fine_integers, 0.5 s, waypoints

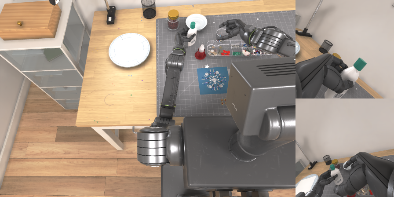R 548 -54 1046, 21 81 -55, 97 -25 0, 34, tips 13 7 104, 13 71 105, 5 36 62, -8 34 55, -18 33 50. L 658 46 927, 59 -78 -18, -80 -60 0, 20, tips 14 -21 105, 21 -53 105, 4 -53 105, -10 -53 102, -22 -49 92. Camera -48 174 1706, 42 9 -90, 1 -100 -9
54779,-5361,104649,-18596,-14399,-9975,3371,1290,726,10419,1290,7081,10544,535,3634,6190,-803,3406,5505,-1815,3308,4973,65781,4581,92730,18391,-9163,15327,1958,1405,-2058,10460,2108,-5264,10522,360,-5288,10506,-1007,-5255,10213,-2151,-4938,9186

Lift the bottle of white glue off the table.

54693,1639,100649,-17237,-11441,-13373,3349,1312,730,10416,1293,7098,10544,537,3610,6176,-806,3442,5531,-1779,3308,4900,57335,8279,92930,19242,-8016,16162,487,1681,-5951,8480,1620,-3013,9501,349,-4219,10084,-1049,-4862,10072,-2160,-4698,9095
